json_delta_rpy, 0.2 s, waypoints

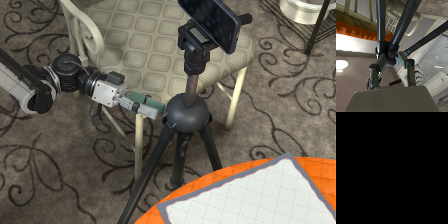R 717 364 750, 96 -29 0, 23 79 -57, 37. Base. Camera 802 -435 1845, -4 59 -81, 99 15 6

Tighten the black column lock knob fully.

{"arm": {"position": {"x": 2.8, "y": -1.0, "z": 0.4}, "rotation": {"roll": 0.1, "pitch": 0.1, "yaw": 0.0}}, "base": {"forward": -0.1, "left": 0.1, "turn_left": 0.0}}
